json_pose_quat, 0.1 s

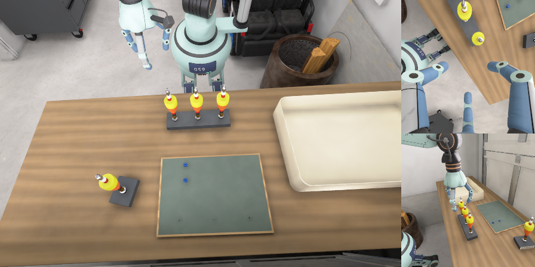R 364 -161 294, 1 0 -100, 49 -87 0, 83, tips 0 -50 146, 43 24 146, -43 24 146. Base. Camera 842 -24 689, -46 -1 -89, 5 100 -4
{"arm": {"position": [0.364, -0.161, 0.294], "rotation": [0.000, 0.968, 0.252, 0.005], "gripper": 0.083, "thumb": [0.000, -0.050, 0.146], "index": [0.043, 0.024, 0.146], "middle": [-0.043, 0.024, 0.146]}, "base": [0.000, 0.000, 0.000]}

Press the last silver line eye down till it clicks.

{"done": true}
